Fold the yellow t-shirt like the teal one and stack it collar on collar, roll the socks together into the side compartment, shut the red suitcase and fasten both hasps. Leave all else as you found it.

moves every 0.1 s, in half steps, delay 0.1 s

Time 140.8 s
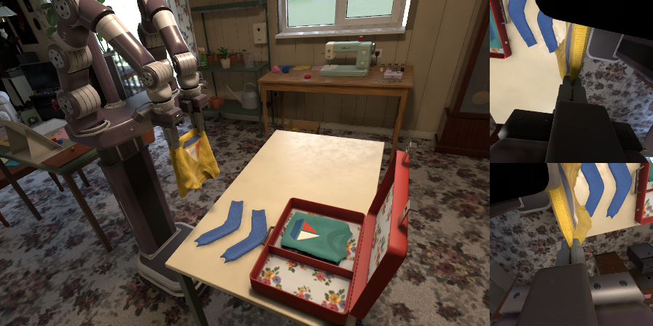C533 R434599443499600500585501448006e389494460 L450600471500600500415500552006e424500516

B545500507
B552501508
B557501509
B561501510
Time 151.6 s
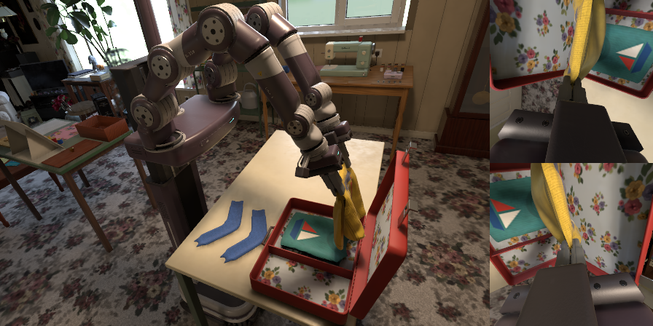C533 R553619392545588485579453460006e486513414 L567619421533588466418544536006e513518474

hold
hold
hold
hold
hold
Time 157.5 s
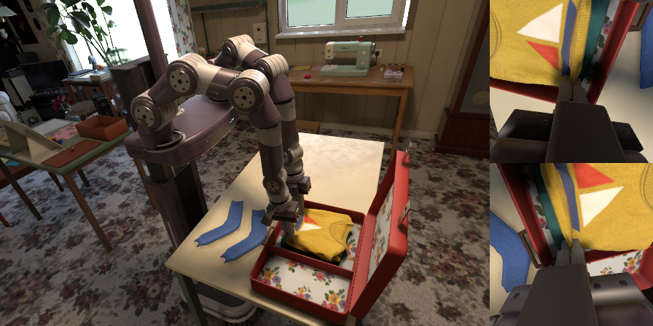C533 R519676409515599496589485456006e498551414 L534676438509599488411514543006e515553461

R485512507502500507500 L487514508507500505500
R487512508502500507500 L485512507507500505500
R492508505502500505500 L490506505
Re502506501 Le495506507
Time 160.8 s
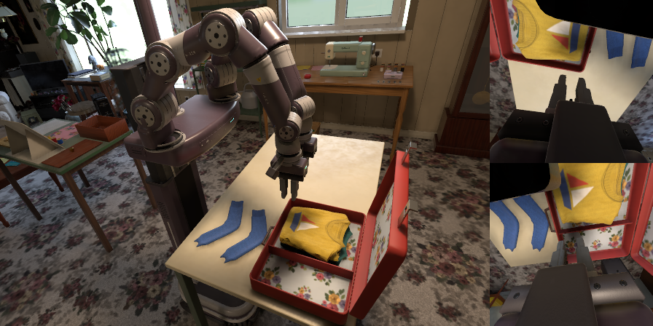C533 R520633408499600500590501456020e486516417 L535633438500600500410500544020e508520470

hold
hold
R501504496500506500540
R501510492502514501540
R502516488502518501540
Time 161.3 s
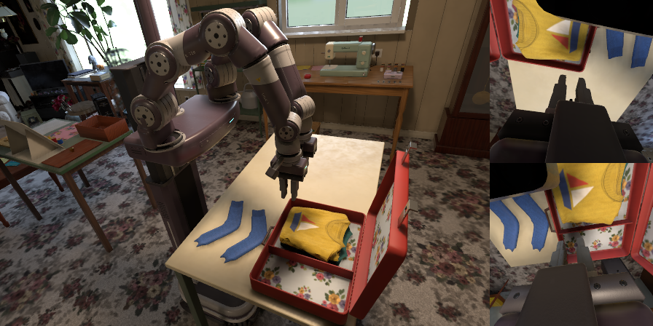C533 R521634408499600500588501453050e487517416 L535633438500600500410500544020e508520470

R505516487503520499520
R505518485503522499500
R506520483504526501500
R504522482504528501500
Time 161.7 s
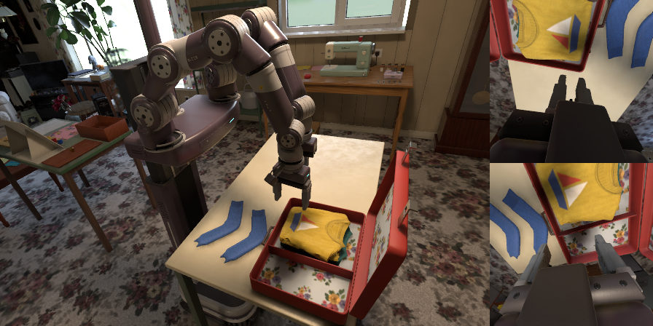C533 R522637405499600502582502442080e488520414 L535633438500600500410500544020e508520470

R507522481504528501500
R508524479504530501500
R506526477504532501500
R508528477504534499500
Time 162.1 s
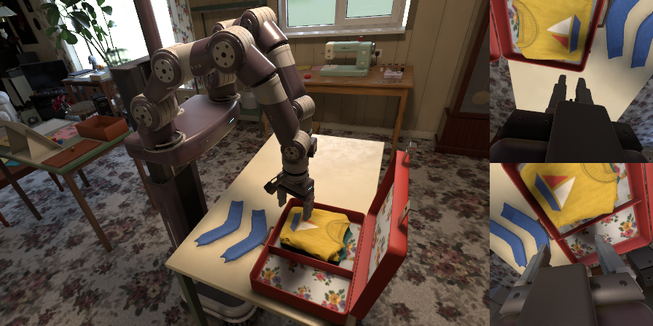C533 R523642401498600506568505427080e491525410 L535633438500600500410500544020e508520470

R508528477504534499500
R509528476504534501500
R509528476504536501500
R509530476504536499500
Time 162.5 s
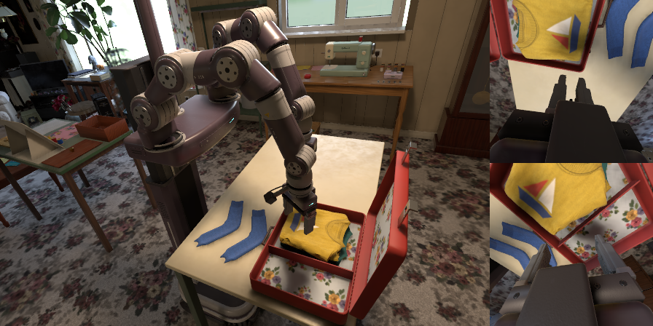C533 R526650395499600510545509411080e493534403 L535633438500600500410500544020e508520470

R509530476504536499500
R509530476504536501500
R509528476504536501500
R509528476504536501500
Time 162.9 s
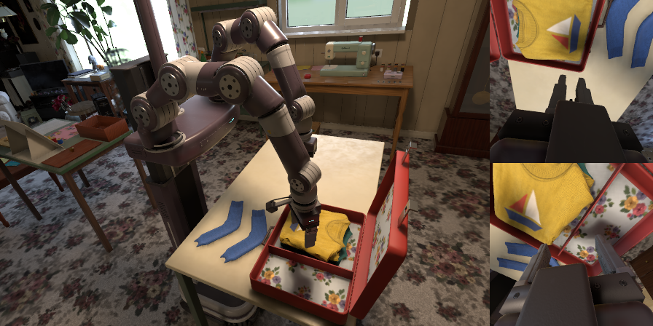C533 R528656389501599513519513403080e493542398 L535633438500600500410500544020e508520470

R511528476504534499500
R511528476504534499500
R508526477504532501500
R508524477502530501500
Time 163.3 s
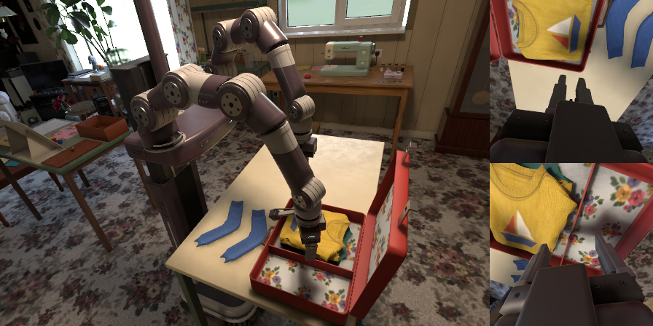C533 R530662385504599516497516401080e493548395 L535633438500600500410500544020e508520470

R509522480502528501500
R507522481502528501500
R506520483503526499500
R505518485503524499500
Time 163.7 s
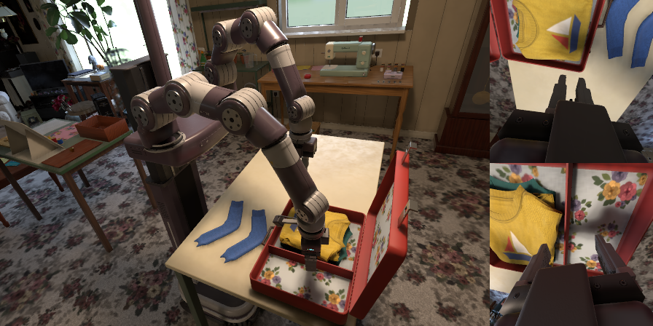C533 R532667380506598517476518405080e493555391 L535633438500600500410500544020e508520470

R505516485504522501500
R505514487502520501500
R504512489502516501500
R501508496500510500500
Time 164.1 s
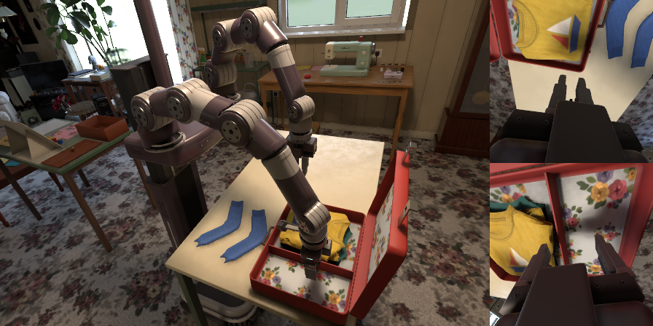C533 R534672376509598519460521411080e492561389 L535633438500600500410500544020e508520470

hold
hold
R499496502 L499498504
R499498502
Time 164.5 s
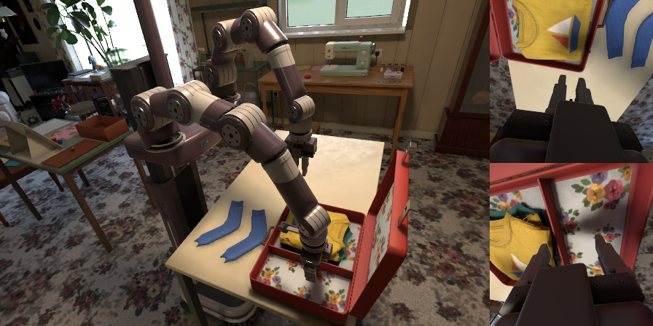C533 R534673376509598518457521412080e492562389 L535633438500600500410500544020e508520470

R499502502
R499508504
R499510504
R499508502
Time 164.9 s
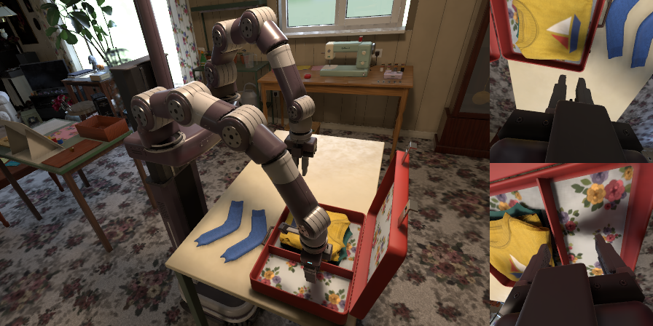C533 R534674376509598518457521412080e492564389 L535633438500600500410500544020e508520470

R499508502
R499510504
R499510504
R501508503
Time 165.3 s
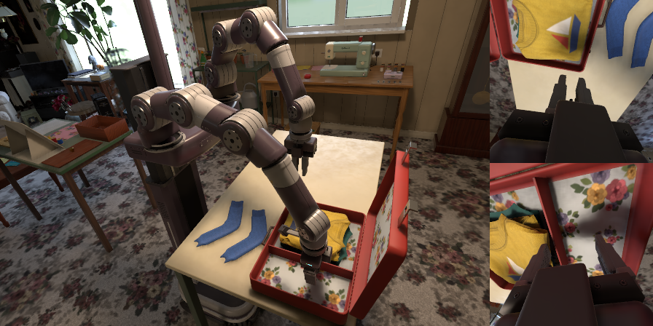C533 R534677376509598518457521412080e492566389 L535633438500600500410500544020e508520470

R499510502
R499510504
R499510502
R499510502
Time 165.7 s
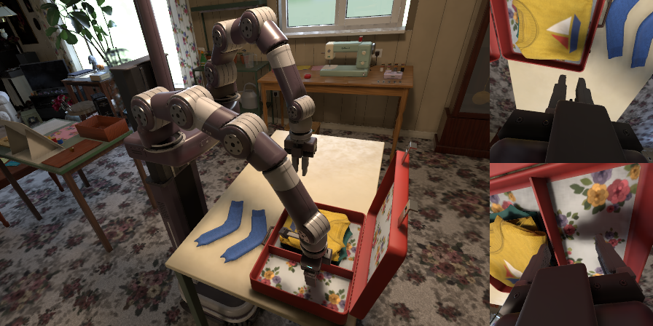C533 R534679376509598518457521412080e492568389 L535633438500600500410500544020e508520470

R499510504
R499508504
R501508504
R502504507
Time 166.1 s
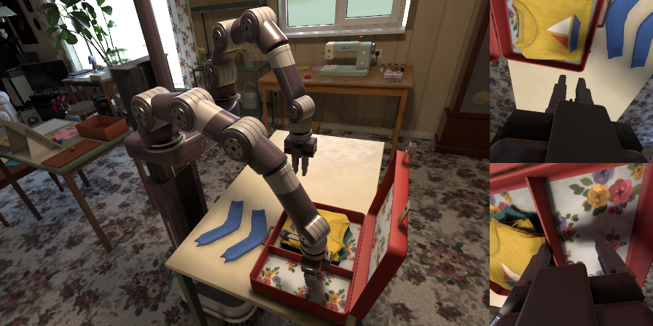C533 R535682376509598518457521412080e492571389 L535633438500600500410500544020e508520470

R502500511
R504496512
R504496512
R504496512
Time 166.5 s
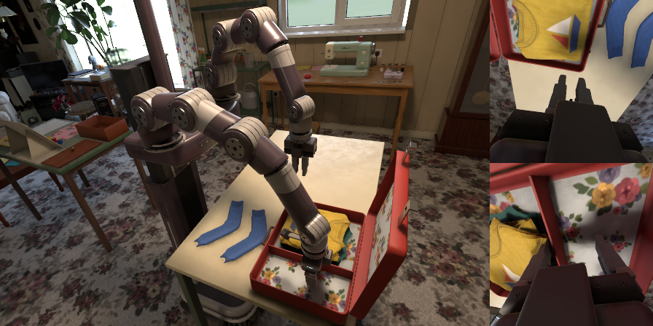C533 R536682378509598518457520412080e493571391 L535633438500600500410500544020e508520470

R504496512
R504496512
R502494511
R502492511
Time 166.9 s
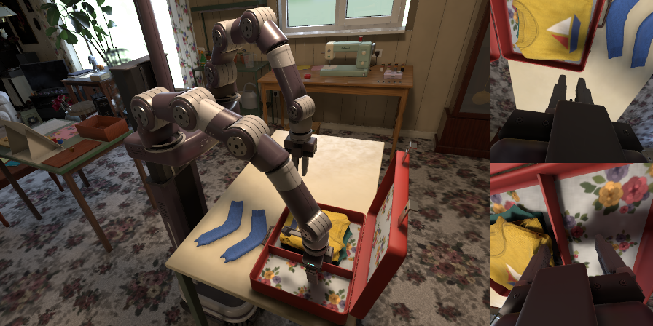C533 R536681380509598518457520412080e494571392 L535633438500600500410500544020e508520470

R503492510
R505496510
R504498512
R503498514
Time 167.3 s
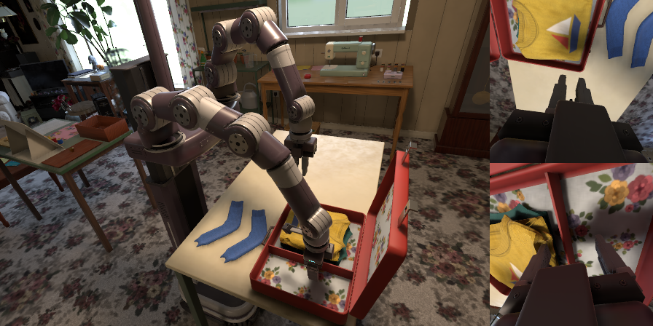C533 R537681382509598518457520412080e494569393 L535633438500600500410500544020e508520470

R503496514
R504496512
R504496512
R504498512
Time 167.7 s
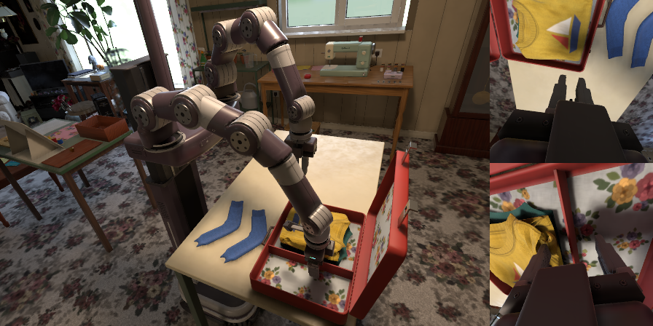C533 R538680384509598518457520412080e495569394 L535633438500600500410500544020e508520470

R504498512
R504498512
R503498514
R503498514
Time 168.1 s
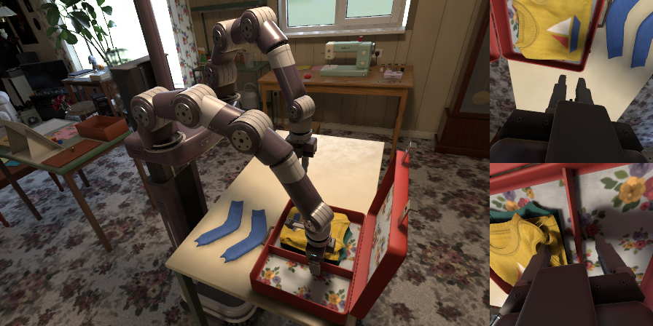C533 R540680387509598518457520412080e496569396 L535633438500600500410500544020e508520470

R503496510
hold
R499498502
hold
hold
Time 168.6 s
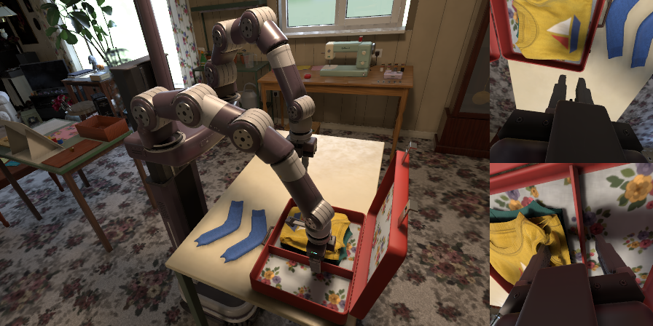C533 R540680388509598518457521412080e497569396 L535633438500600500410500544020e508520470

R497494501
R498486499503498499500
R497482497
R497480497500500500500
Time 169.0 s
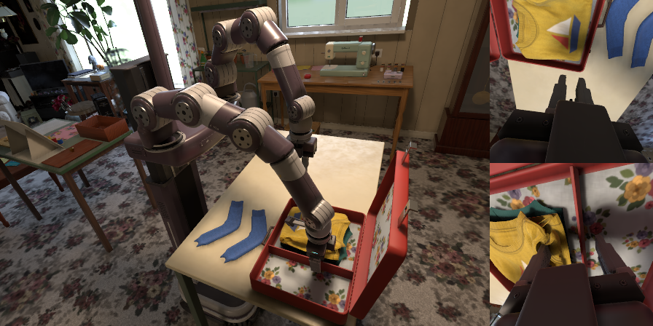C533 R540679388510598519458522412080e496568396 L535633438500600500410499544020e508520470

R494474498
R494466498
R495462496
R496460494
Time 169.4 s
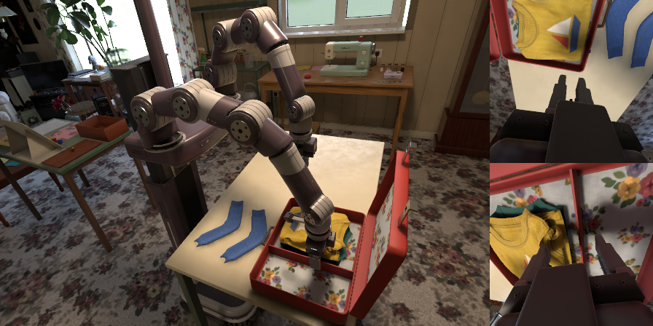C533 R539672386510598519457521412080e496561395 L535633438500600500410499544020e508520470

R498456506497500503500
R503450522492500505500
R505446534487500506500
R504444536487500506500
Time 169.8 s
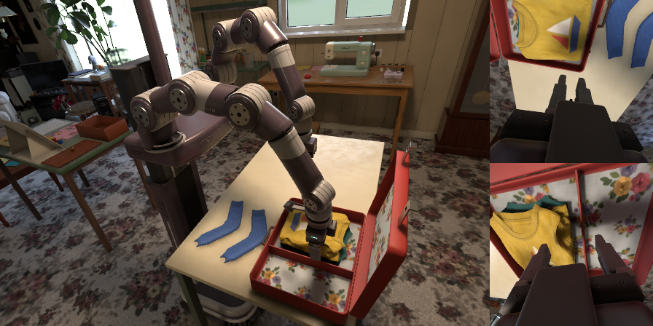C533 R540663389507599514457516411080e497550399 L535633438500600500410499544020e508520470

R503444537487500508500
R504446536487500508500
R505446534487500506500
R505446534489500507500
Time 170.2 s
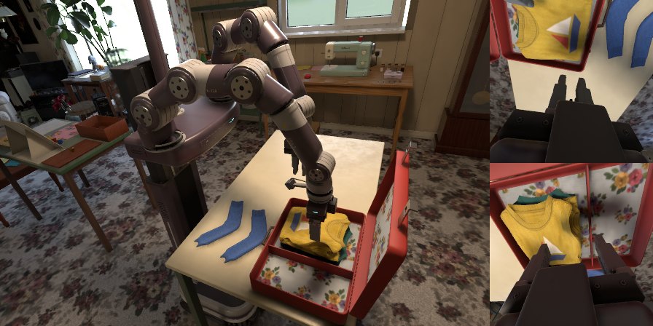C533 R540653396503600505456506410080e498542406 L535633438499600500410499544020e508520470

R502462524492500505500
R500482511
hold
hold
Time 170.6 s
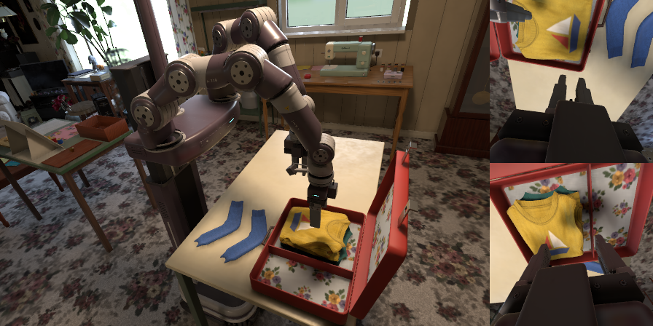C533 R541647400500600500456501410080e498535412 L535633438500600500410500544020e508520470

hold
hold
R492496499 L503504503500494500540
R487494495 L509510503500486500540
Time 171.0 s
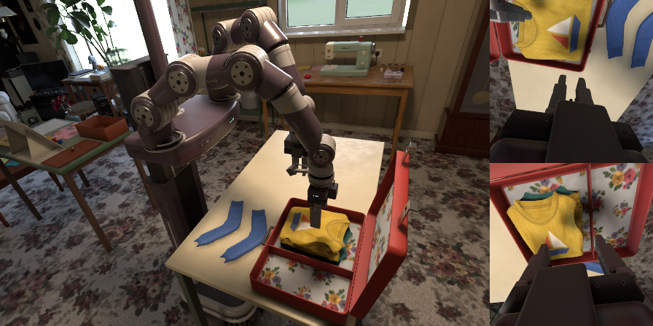C533 R541647399500600501456501410080e498536412 L535633438500600500410500544020e508520470

R482492491 L514514503499480502540
R481492489 L514514503499478502527
R479492488 L516516504499478502500
R477492487 L518518504499476502500
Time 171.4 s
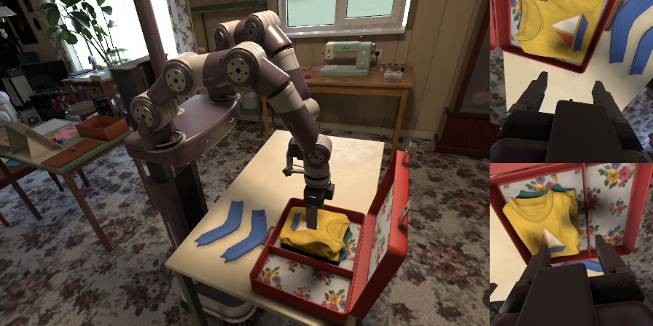C533 R537645397501600501456501410080e496533410 L538637438498600500404498529080e512524470

R475490487 L519520505499474504500
R473490486 L522522504497472503500
R473490486499500502500 L524522504497470501500
R472488483 L524524504499468502500
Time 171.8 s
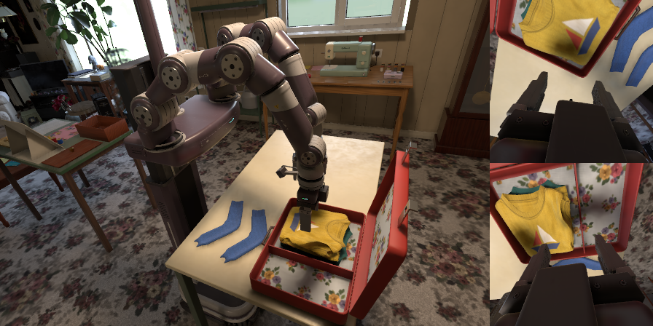C533 R533644394501600501456501410080e494530408 L542641439496600498401496512080e515528470

R470490483 L524524504499466504500
R470490483 L526526505499466504500
R468488482 L528528506499464504500
R469486480 L528528506499464504500
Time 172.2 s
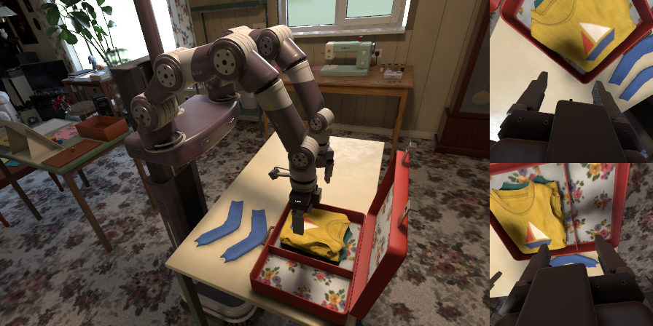C533 R527642390500600500456500410080e491527406 L548647440493600497401493487080e520534470

R468488482 L526526503497464501500
R466488481 L528526504497464501500
R466488481 L528528506499464504500
R468488482 L528528506499464504500
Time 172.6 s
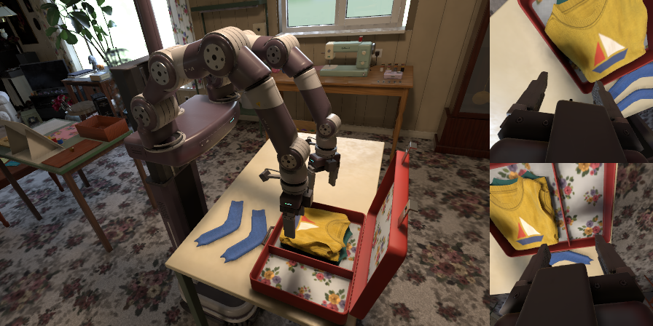C533 R520639385500600500456500410080e486523402 L555654440492599493410490459080e526542472

R470490483 L526528503497464503500
R470488483 L528526504497464501500
R470488483 L526524505499466502500
R470488483 L526524505499468502500
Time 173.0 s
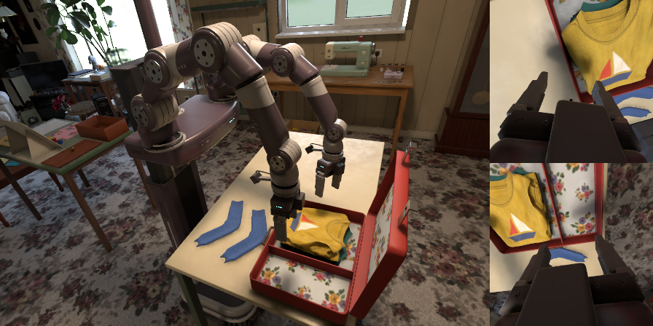C533 R514637381500600500456500410080e482520399 L561660441492599490424487437080e530549473

R472490483 L524524504497470503500
R473492486 L522522504497470503500
R475492487 L522520504499472502500
R477490487 L520518503499474502500
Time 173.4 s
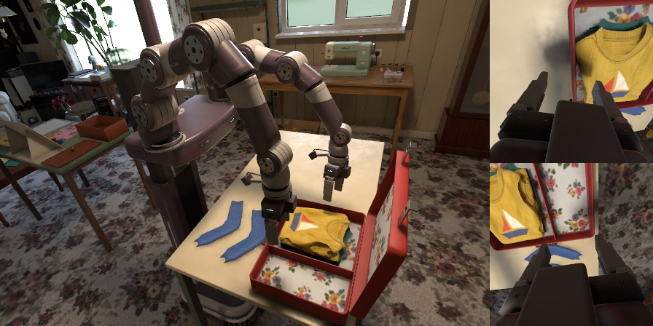C533 R508636377500600500456500410080e479518397 L566665442492599487439485422080e533556475

R479490488 L518518504499478502500
R481492489 L516514502497480501500
R482494491 L514514503497480501500
R484494492 L514510503500482500500
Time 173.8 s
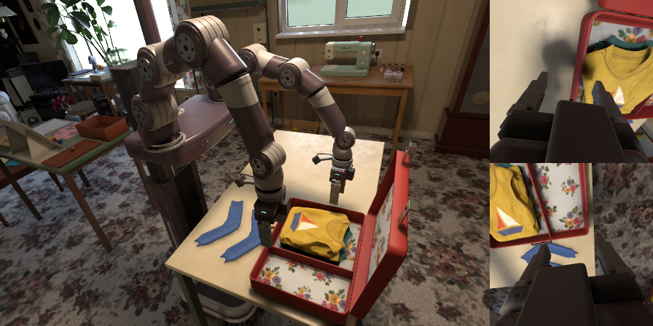C533 R505634375500600500456500410080e476517396 L570669442492599485453483414080e535561476

L508506503500490500500
hold
hold
hold
L497500503
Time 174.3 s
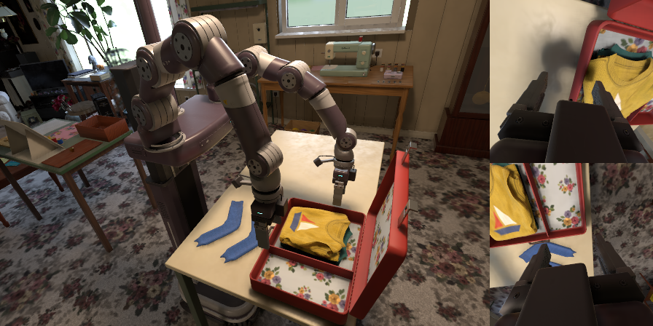C533 R504634374500600500456500410080e476516395 L571670442493599485457483411080e535562476

R497498501 L499506504
L499510502
L499510502
L499508502
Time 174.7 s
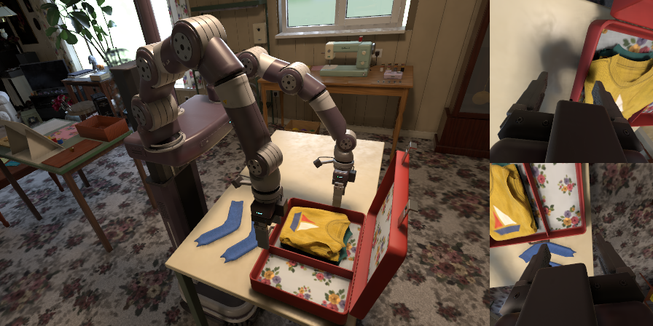C533 R503634374500600500456500410080e476516395 L571671442493599485457483412080e535564476

L499510502
L499510502
L499510502
L499510502
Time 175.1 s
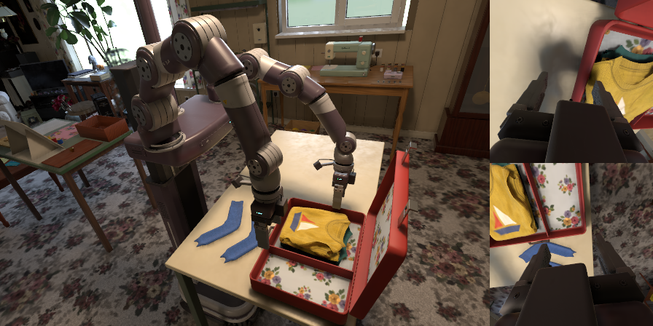C533 R503634374500600500456500410080e476516395 L571674442493599485457483412080e535567477

L497510503
L499508502
L499510502
L499510502
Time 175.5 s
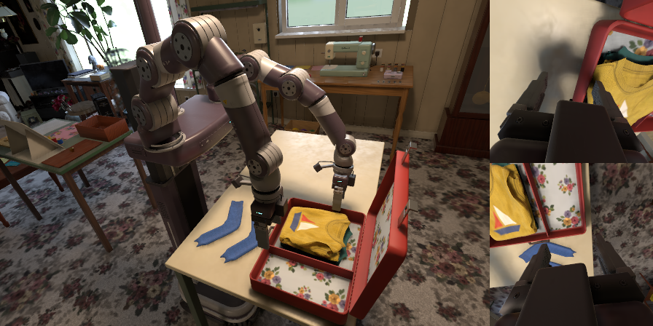C533 R503634374500600500456500410080e476516395 L571676442493599485457483412080e535569477

L497510501
L497510501
L497510501
L497510501
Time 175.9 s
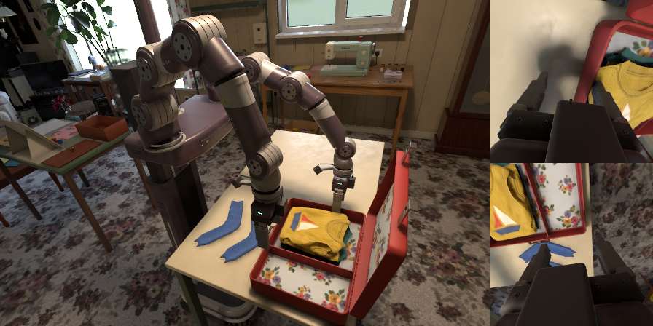C533 R503634374500600500456500410080e476516395 L571679442492599485457483412080e535571477

L499508502
L497510501
L497510501
L497504497
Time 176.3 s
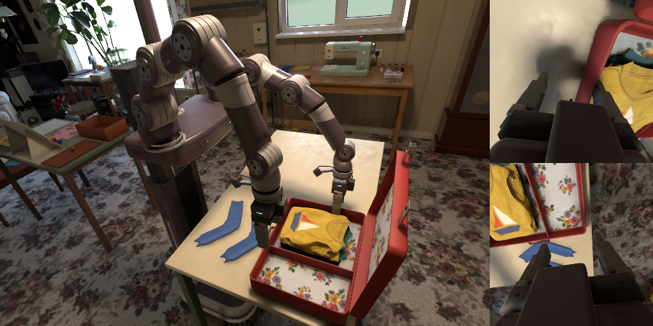C533 R503634374500600500456500410080e476516395 L571682442492599485457483412080e535575477

L496500494
L495498492
L494498494
L494496494
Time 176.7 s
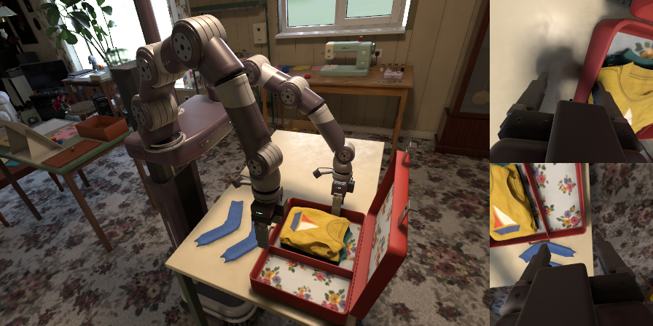C533 R503634374500600500456500410080e476516395 L571682441493599485457483412080e534575476

L494496494
L494496494
L494494494
L494494494
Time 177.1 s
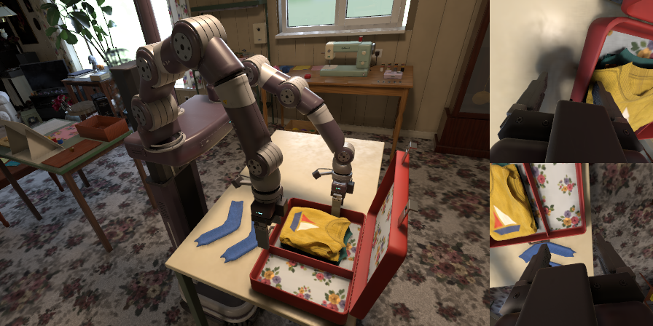C533 R503634374500600500456500410080e476516395 L570681439493599485457483411080e533575475

L494494494
L494494494
L495496492
L493498491
